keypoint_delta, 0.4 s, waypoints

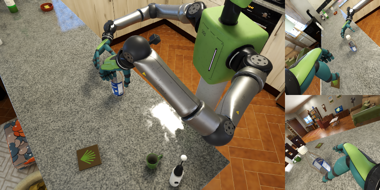R -187 722 837, 45 48 -76, -86 0 -51, 96, tips 15 -12 123, 21 106 124, 4 106 125, -13 107 122, -28 104 102. L -82 522 511, 0 100 0, 74 0 -68, 52, tips 15 -14 124, 21 -80 125, 4 -80 125, -12 -81 122, -27 -83 109. Camera 1778, 0 77 64, 100 0 0

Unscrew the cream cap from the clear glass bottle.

R510578485508465488509462486t500500500 L489506560479499484521499516t500500500i500500500m500500500r500500500l500500500
